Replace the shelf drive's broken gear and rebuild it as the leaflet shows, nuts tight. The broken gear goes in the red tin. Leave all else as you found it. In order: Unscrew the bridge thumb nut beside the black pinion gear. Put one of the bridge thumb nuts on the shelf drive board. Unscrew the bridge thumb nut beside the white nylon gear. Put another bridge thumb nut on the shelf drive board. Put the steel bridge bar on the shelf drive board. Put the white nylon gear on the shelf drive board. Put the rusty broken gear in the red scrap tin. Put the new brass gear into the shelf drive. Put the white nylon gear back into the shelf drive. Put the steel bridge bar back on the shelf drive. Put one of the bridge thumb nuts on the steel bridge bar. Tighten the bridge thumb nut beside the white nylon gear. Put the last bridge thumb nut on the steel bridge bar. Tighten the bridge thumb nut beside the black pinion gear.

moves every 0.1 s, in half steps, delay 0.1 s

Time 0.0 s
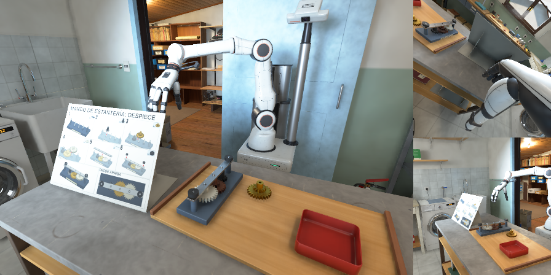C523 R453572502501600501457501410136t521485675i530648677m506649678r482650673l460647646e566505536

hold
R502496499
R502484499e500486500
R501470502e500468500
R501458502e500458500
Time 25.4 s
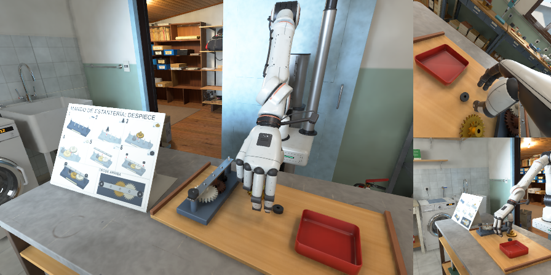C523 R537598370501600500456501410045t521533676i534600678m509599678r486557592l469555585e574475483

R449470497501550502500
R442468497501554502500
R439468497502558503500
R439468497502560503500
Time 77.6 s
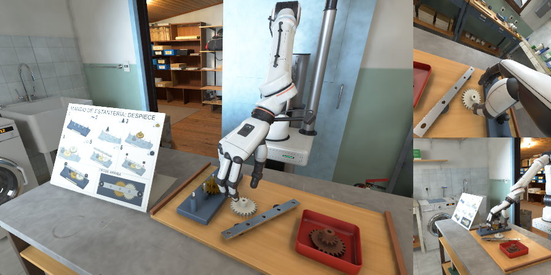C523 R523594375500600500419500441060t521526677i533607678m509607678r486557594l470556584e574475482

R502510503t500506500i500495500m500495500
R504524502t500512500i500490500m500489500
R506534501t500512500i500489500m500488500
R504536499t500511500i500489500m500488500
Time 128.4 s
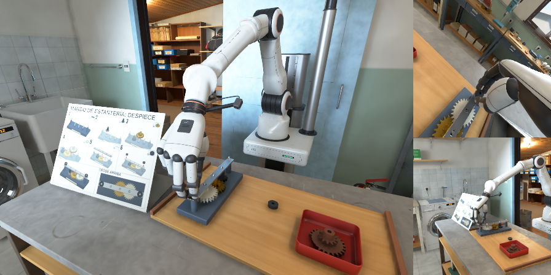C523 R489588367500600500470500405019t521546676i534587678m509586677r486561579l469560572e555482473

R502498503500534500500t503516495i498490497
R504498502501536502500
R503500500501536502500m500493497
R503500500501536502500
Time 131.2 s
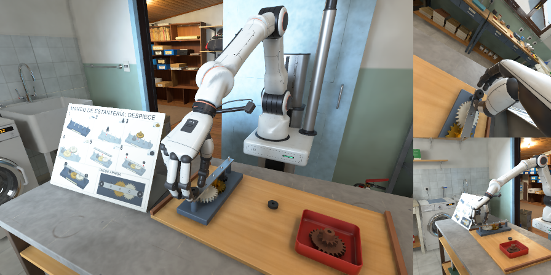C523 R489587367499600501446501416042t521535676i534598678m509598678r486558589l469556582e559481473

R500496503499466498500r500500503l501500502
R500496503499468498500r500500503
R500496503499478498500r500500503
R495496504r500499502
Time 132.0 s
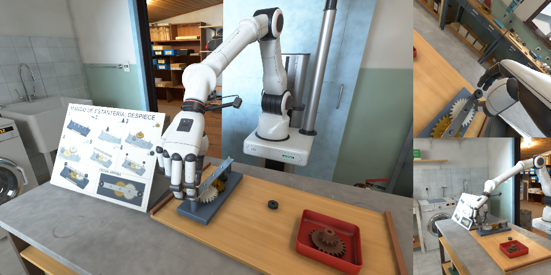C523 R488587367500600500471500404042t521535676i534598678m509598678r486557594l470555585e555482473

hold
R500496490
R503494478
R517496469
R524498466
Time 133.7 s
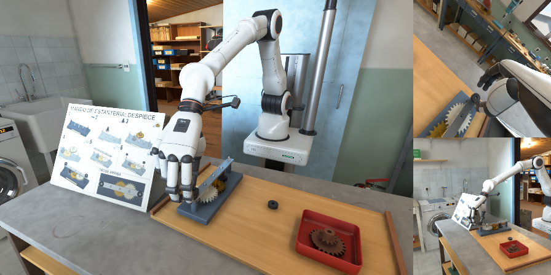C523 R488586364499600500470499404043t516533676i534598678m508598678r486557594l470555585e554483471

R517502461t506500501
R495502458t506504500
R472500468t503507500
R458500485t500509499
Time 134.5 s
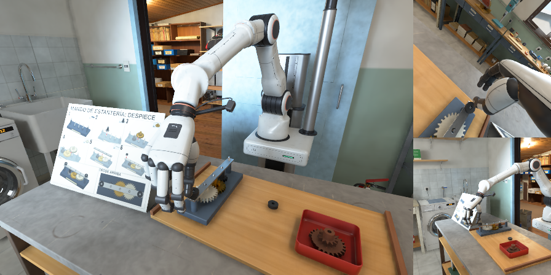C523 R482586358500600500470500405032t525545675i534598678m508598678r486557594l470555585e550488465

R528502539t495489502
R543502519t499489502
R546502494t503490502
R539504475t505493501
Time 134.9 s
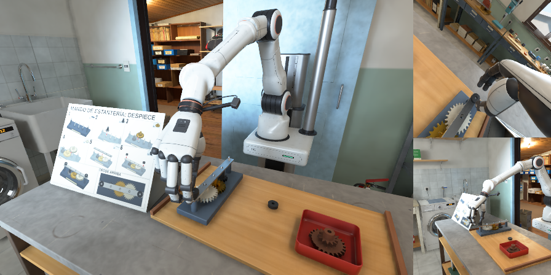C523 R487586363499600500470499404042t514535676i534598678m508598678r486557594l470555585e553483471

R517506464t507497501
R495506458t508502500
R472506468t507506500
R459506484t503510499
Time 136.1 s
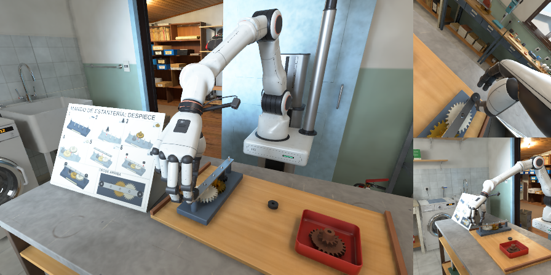C523 R487587365499600500470500404041t516535676i534598678m509598678r486557594l470555585e554483471

R502496519t504499500
Rt503502500
hold
Rt501502500
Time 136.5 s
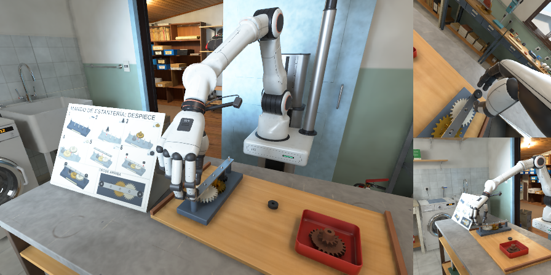C523 R488587367500600500470500404043t520533677i534598678m508598678r486557594l470555585e555482473

R501498502
hold
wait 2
R500498490
R501500476
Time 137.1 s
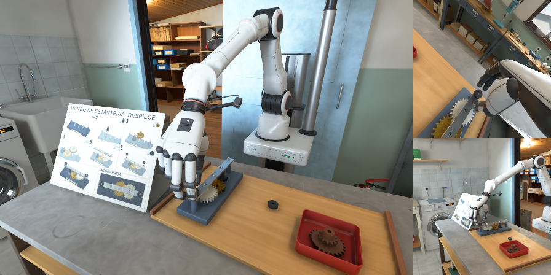C523 R488587367500600500471500404042t521534677i534598678m508598678r486557594l470555585e555482473

R514500469
R524500466
R515498460
R495500458t502506499
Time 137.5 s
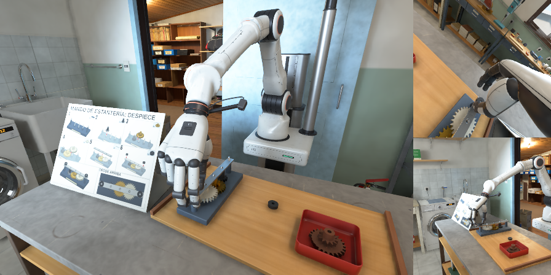C523 R491587360500600501471501404047t520530677i534598678m509598678r486557594l470555585e555484469

R471500469t501507499
R456500486t498507499
R453500511t495505499
R463500534t494501500
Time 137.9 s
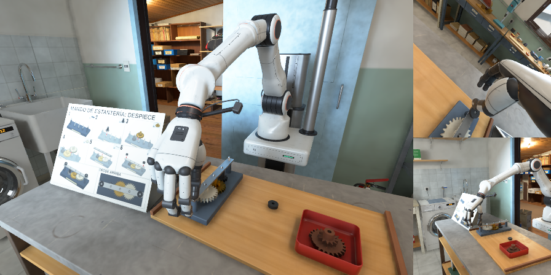C523 R485587354500600501470501405039t524538676i534598678m508598678r486557594l470555585e551488464

R487498545t496498501
R506500549t496493502
R530502538t499490502
R543502525t501490501
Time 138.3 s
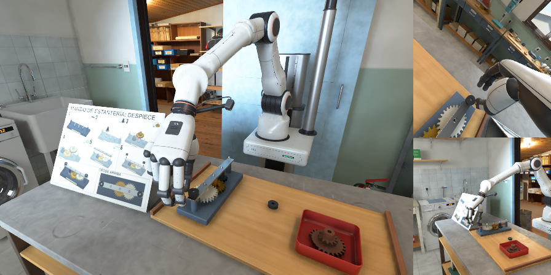C523 R483587362499600500470500404035t518541676i534598678m508598678r486557594l470555585e551486468

R533502522t504492501
R514500524t504495501
R502496519t502500500
Rt501502500
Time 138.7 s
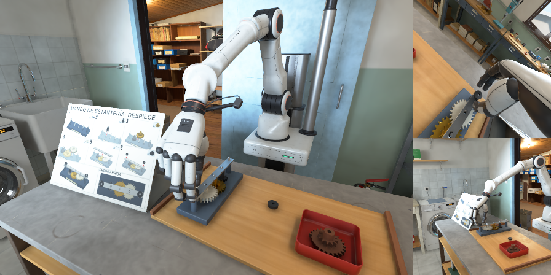C523 R488587367499600500470500404045t521531677i534598678m508598678r486557594l470555585e555482473

Rt500503500
Rt500502500
R500498503
hold
R500498500
R500500490
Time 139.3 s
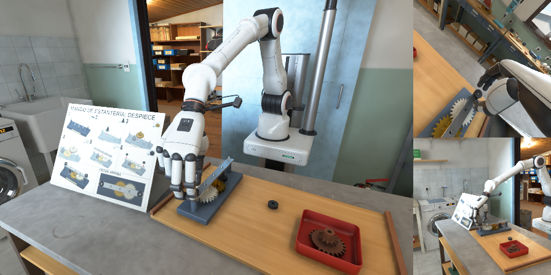C523 R488587367500600500471500404042t521534677i534598678m508598678r486557594l470555585e555482473

R503500478
R515500470
R524498466
R515498460t501503499
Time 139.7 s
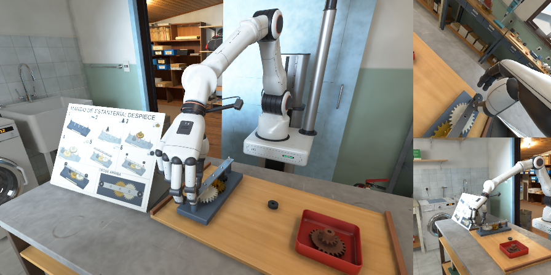C523 R489587363500600501471501404045t520532677i534598678m508598678r486557594l470555585e554483470

R494500457t502506499
R471500469
R456500486t498507499
R438500508t495505499
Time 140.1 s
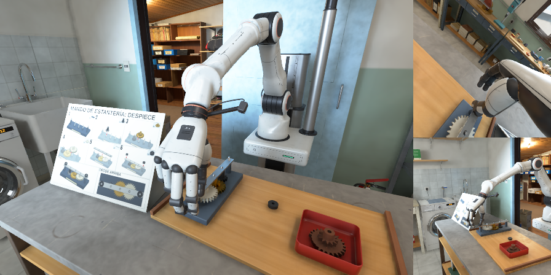C523 R489587354500600501470501405043t526534677i534598678m509598678r486557594l470555585e552487465

R437500529t495500500
R471498553t498498500
R512496570t500497501
R546494555
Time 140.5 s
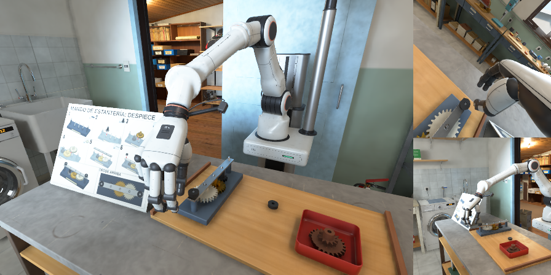C523 R478588360500600501471501404039t521537676i534598678m508598678r486557594l470555585e548488466

R559496527
R543498509
R515498503
hold
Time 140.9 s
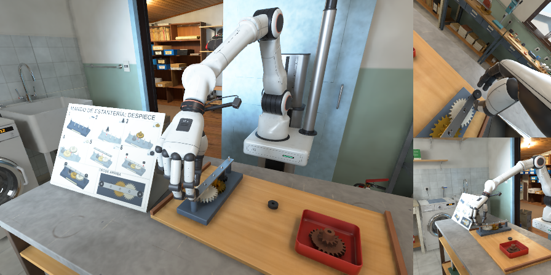C523 R488587367499600499470499405042t521535677i534598678m509598678r486557594l470555585e555482473

R501498502
hold
hold
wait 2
R503502500500502500500t500507500i500495500m500494500
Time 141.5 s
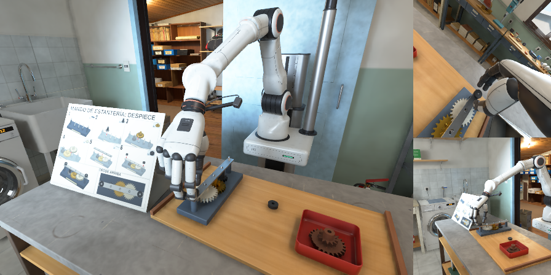C523 R488587367500600500471500404042t521535677i534598678m508598678r486557594l470555585e555482473

R506506501500506500500t500513500i500489500m500488500
R506506501500506500500i500488500m500488500
R503500500500506500500t500504499i500499500m500498499l500500499
R501498502500506500500t501506498i499499499m500498498r500501497l500500497
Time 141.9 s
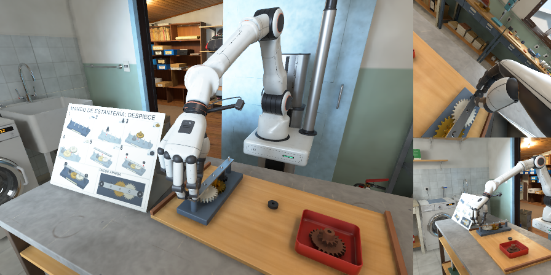C523 R489588367500600500467500406022t521545677i534588678m509588679r486557594l470555585e556482473

R502498503500508500500t501509497i499498499m500497498r500500496l501500496
R500498503500518500500t501505498i500498499m500498499r500500496l501501496
R501498502500530500500t501505499r500500496l501501496
R501498502500534500500t501505499i499498499m500497499r500500496l501501496
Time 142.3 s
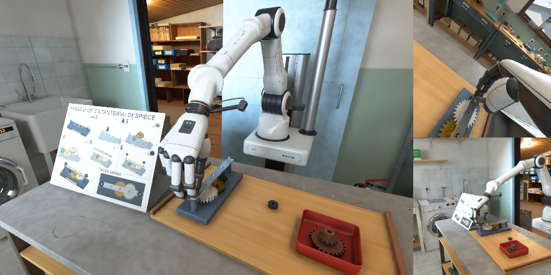C523 R489588367500600500457500410021t521546676i534589678m509589677r486557589l470556580e557481473

R501498502500534500500t501507498i499497499r500501496
R501498502501534502500t502508498i499496499m500496499r500501496l500501497
R501498502501536502500r499501496l500501497
R501498502501540502500t501508498i499495499m500495499r499501496l500501497
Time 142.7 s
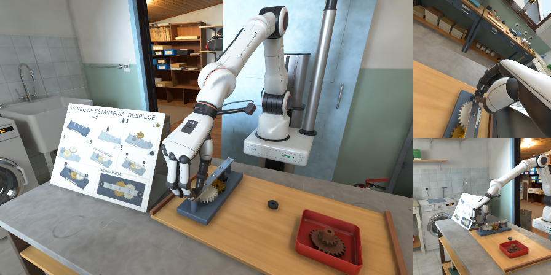C523 R489588367501600500435500424020t521547676i534589677m509588677r486558584l470557576e560481473

R501498502501542502500l500501497
R501498502501546502500r500502498
R500498500503556500500m500496498r500502498l500501499
R500498500503568500500
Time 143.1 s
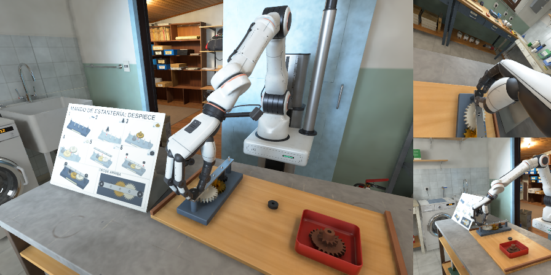C523 R489588367501600499413500451020t521547676i533589678m509588678r486559581l469559573e562481471

R500498500503576500500
R500498500503584500500
R501500502504588502500t501509498r499501499
R501500502504588499500
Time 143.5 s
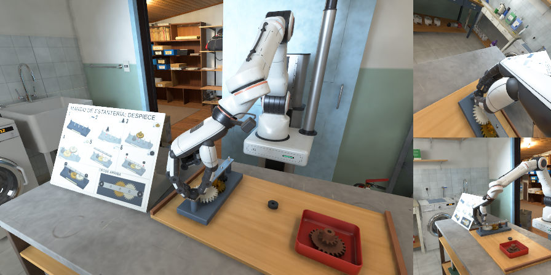C523 R489588366500600499400501509020t521547676i533588678m509588677r486560580l469559572e562486461

R498500501504584499500
R498500501504580499500
R501500502503576498500
R500500503502572496500t502511497i499495499m500496499
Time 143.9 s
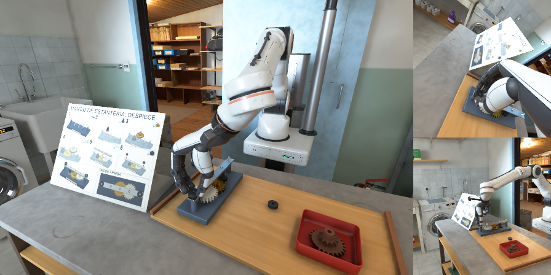C523 R488588366499600499425500566020t521547676i533588678m509587677r485561580l469559572e557500444

R500500503502566496500
R500502503503554498500
R500502503500542497500
R502504503500524497500t503505499i500498499m500498500r500500501
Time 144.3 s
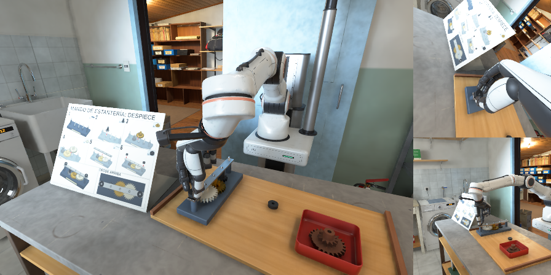C523 R488587366499600500459500591018t520547676i533587678m509587677r485561580l469559572e549518432

Rr500499502l501499502
Rt504504499r500499504l501499503
R501506504500500497500l501499503
hold
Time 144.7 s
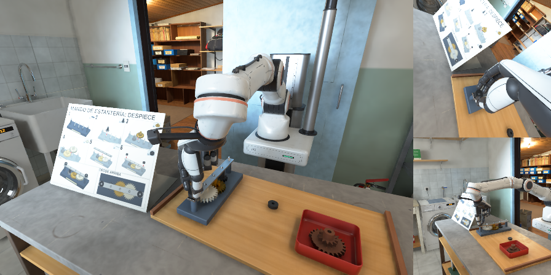C523 R488587366499600500469500595018t520548676i534587677m509587678r486559582l469558574e547523430

Rm500498499r500500501l501499501
R501504502t501502500i500499500m500499500l501500500
R501504502502496499500t500499500i500501500m500501500r500500499l500500499
R502504503500494500500i500501500m500501500
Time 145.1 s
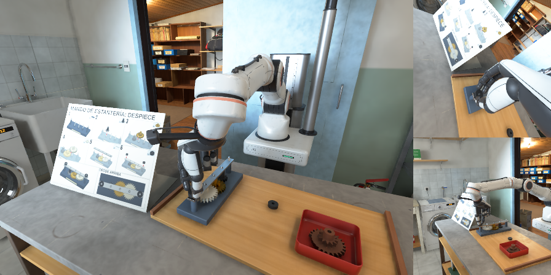C523 R488587366500600500469500595019t520547676i534588677m509587678r486559584l470558576e547523430

R502504503499492498500t501498500i500502500m500502500
R502502503500486497500t501498500i500503500m500503500
R500502503500478500500t500495500i500505500m500506500r500500501
R500498503498464501500t501493500i500506500m500506500r500499503l500499502
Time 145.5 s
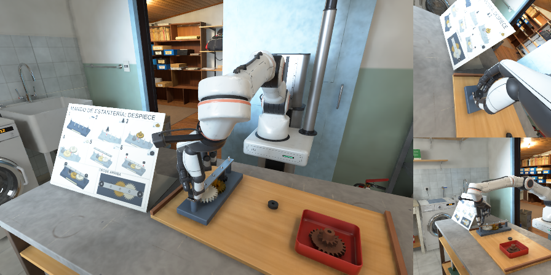C523 R488588366500600501460500592025t520544676i534591677m509590678r486559583l469558575e548520431

R502496503498452501500r500500505
R504494502498444501500i500501500r500500505l502497505
R502496503500442500500r500501505l502497505
R502496503498452501500i500499501r500500503
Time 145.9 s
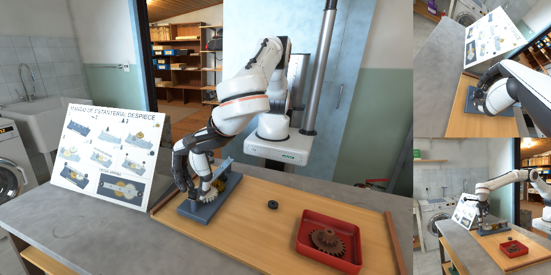C523 R489588366500600501429500571036t521538676i534595677m509595678r486559589l470555579e554506439

R502496503498468501500r500500503l500500502
R501496502498482501500r500499502l500501502
Rr500499502
Rl500501502
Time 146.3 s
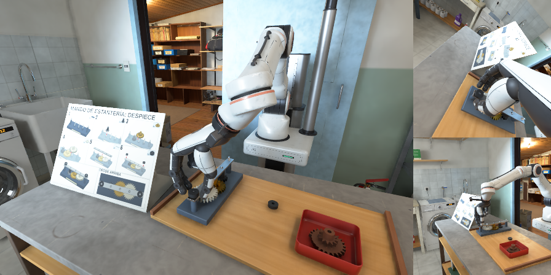C523 R489588366500600500416500554036t521538676i534595678m509595678r486558592l470555583e557498445

R500496503500500500500r500499501
hold
Ri500497500m500498500
R500498503500502500500t500506501i500494500m500493500
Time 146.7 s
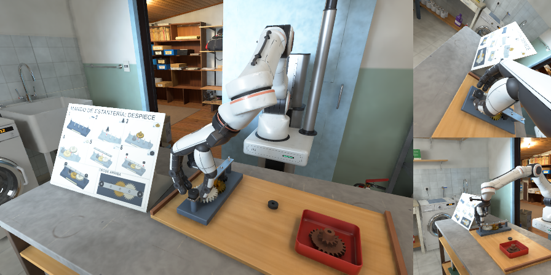C523 R489588366500600501416500554036t521538676i534595678m509595678r486557594l470555584e557498446

R500498503500504500500t500511501i500493500m500490500
R500500503500506500500i500493500m500495500
R501500502500506500500m500499500
R501500502500506500500t501504498i499497499m500498499
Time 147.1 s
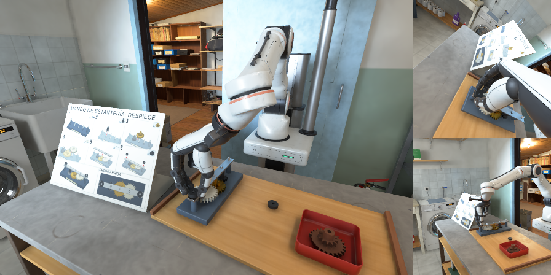C523 R489588366500600500418500557022t521544678i534588679m509588679r486557594l470555584e557499445

R501500502500508500500t502508497i499496498m500495498r500500496l501501497
R501500502500516500500t502509497i499495498m500494498l501501496
R500500503499528498500t502507498m500495498r500500496
R498498501499546498500t502508498r500500496l501501496
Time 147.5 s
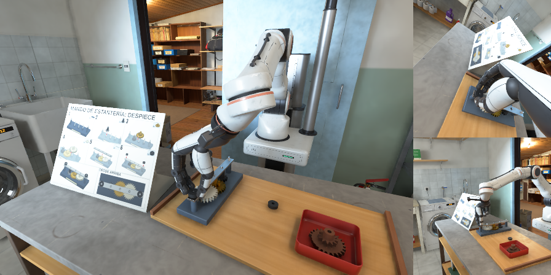C523 R489588366500600500424500565021t520545677i534587678m509588678r486557590l470556581e556501443

R498498501502560499500t503509498m499494498r500500496
R500500503502556499500t502510497i499495498m499493497r500501496l501501497
R500502503502544499500r500501496l500501497
R501502502502528499500t503509498r500501496l500501497
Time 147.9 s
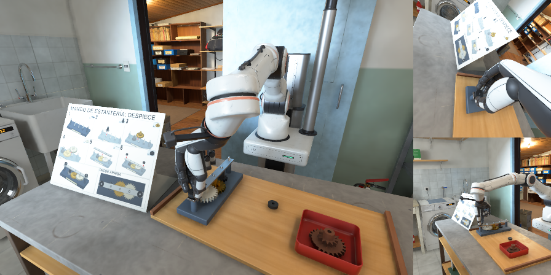C523 R488587366500600500455500589018t520547676i534586678m509586677r486558585l470557577e551514434

Rm500496499r499501496l500501497
R502502503499502498500i498495499r499501497l500501497
hold
Rt504508498m500495498r500502498
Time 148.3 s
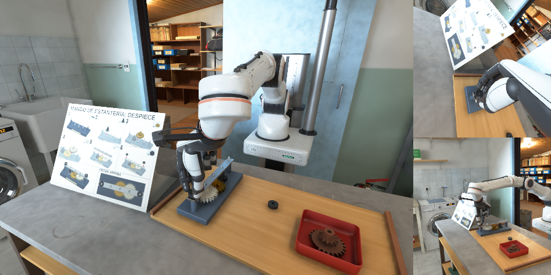C523 R488587366500600500463500593018t519548676i534586678m509587678r486559581l469559573e548520432

hold
Rt502503499i499498499m500498499r500501500
R502502503500496500500t500499500i500501500m500501500r500499501
R502502503500494500500
R502502503500494500500t500499500i500502500m500502500
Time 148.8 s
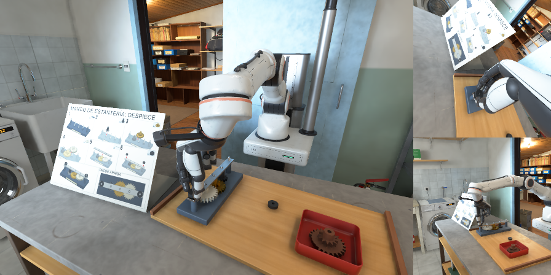C523 R488587366500600500461500592020t519546676i534587678m509587677r486559580l469559572e549519432

R502502503500488500500t500498500i500502500m500503500
R502502503500478500500t500496500i500504500m500505500
R500498503500462500500t501491500i500507500m500507500r500497504l501497503
R500496503500450500500t502493501i499507500r500498509l501497507
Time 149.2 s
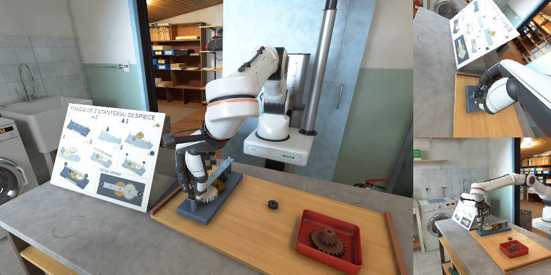C523 R489588366500600500449500586027t519543676i534591678m509592677r486559581l469559573e551515434

R501494504498438501500i499503500l500498505
R501494504498430501500t501499500r500499505l500499503
R501494504498424501500i500499500r500500503l500500502
R502494503497422502500r500500503l501500502
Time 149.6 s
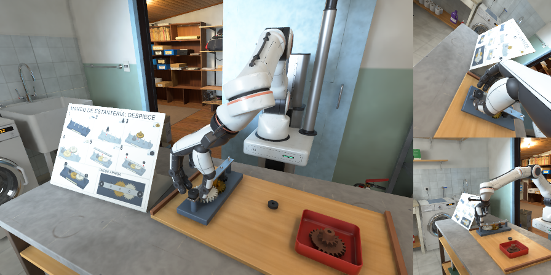C523 R489588366501600501415500552038t521537677i533596678m509596677r486556590l469556579e557500444

R502494503497426502500l501500502
R501494504497434502500r500501502l500500502
R500498503497448500500r500501502l500500503
R500502503497464500500
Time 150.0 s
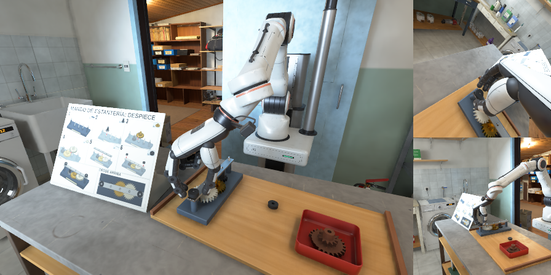C523 R489588367500600501400500501038t521537676i533596678m509596677r486557593l470556582e561487458

R500502503498478501500l501500502
hold
hold
hold
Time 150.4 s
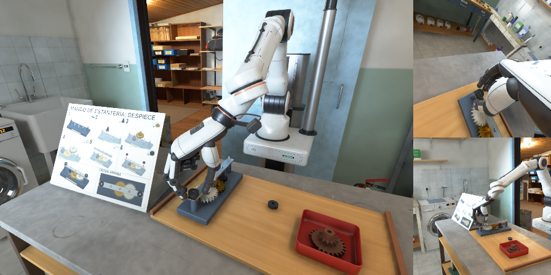C523 R489589367500600501401500488038t521537676i533596678m509596677r486557594l470556584e562485462

Rt500504500i500496500m500497500
Rt500509500i500490500m500492500
R500498503500502500500t500504500i500496500m500497501
R500498503500504500500t501506499i500497499m500498500r499500499l500500499
R501500502500506500500t501511497i499495498m500496498r500500496l500500497
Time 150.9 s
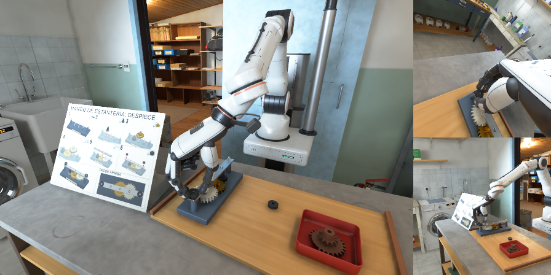C523 R489588367500600501401500489025t521543677i534589678m509590678r486557594l470556584e562485462

R501498502500510500500r500500496l501500496
R498498501500522500500t501507498m500497499r500500496l501501496
R498498501500536500500t501509498i499494499m500497499r500500496l501501496
R500498500500554500500t502511497m500496499r500500496
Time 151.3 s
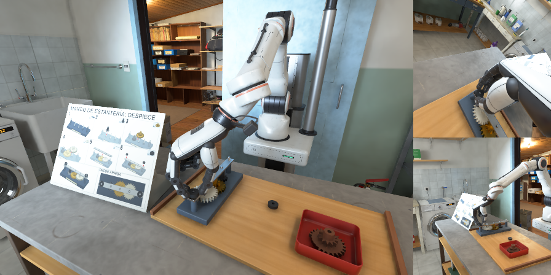C523 R489589367500600500400500502022t520545676i533588677m509589677r486557589l470556579e562486460

R500498500500566500500t504514496i499494498m500495498r500501496l500501497
R500498503502570499500t504515495i499493497m500493497r500501496l500501497
R500498503502562499500t505517495i498492497m500492497r499501496l500501497
R500500503502538499500i498491497r499501496l500501497
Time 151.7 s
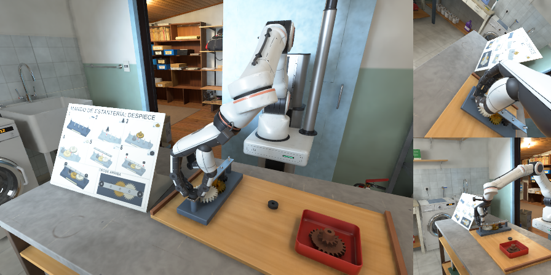C523 R489588366500600499412500548019t519548675i534587677m509589677r486558584l470558575e559494449

R501498504t507517495
Rm499492497r500502498l500501498
hold
Rt506513496i498494498m500494497
R499496506500498500500t502504499i499498499m501498499r500499500l500500501
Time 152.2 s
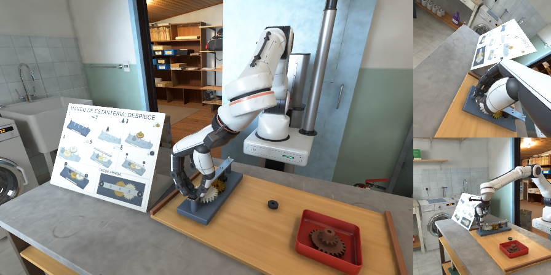C523 R489588366500600500418500557018t518548675i534587677m508588677r486560580l469559572e557499445

R499494506500496500500t500499500i500501500m501501500r500499501
R499494506500496500500t500499500i500501500m500502500
R501496504500494500500t500499500i500502500m500502500
R500496503500484500500t500499500i500502500m500503500
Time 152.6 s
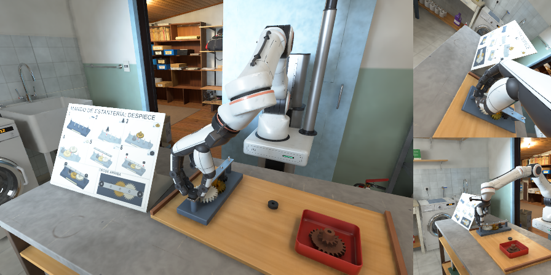C523 R489588366500600500416500555022t518546675i535589677m509590677r486559581l469559573e557498446

R501498502500474500500t500495500i500504500m500504500r500499502l501499501
R500498503500458500500t502493501i499505501m500504501r500497504l501498505
R501498504498444501500r500499508l500499505
R501496504498440501500t502497501r500500507l500499504
